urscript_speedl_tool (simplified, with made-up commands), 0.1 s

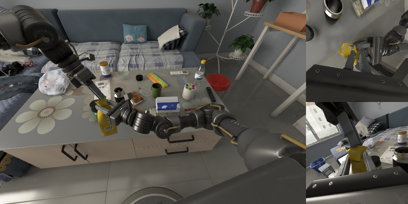R -222 389 366, -89 0 45, 45 10 89, 37. L -225 347 380, 45 89 -11, 69 -42 -59, 16. Base. Camera 1100, 0 71 70, 100 0 0

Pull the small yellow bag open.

right: speedl(in_tool([0.000, 0.000, 0.000, 0.00, 0.00, 0.00]), a=5)
right: rq_move(168)
left: speedl(in_tool([0.003, 0.001, 0.032, 0.00, 0.00, 0.00]), a=5)
left: rq_move(219)
set_base([0.000, 0.000, 0.00])
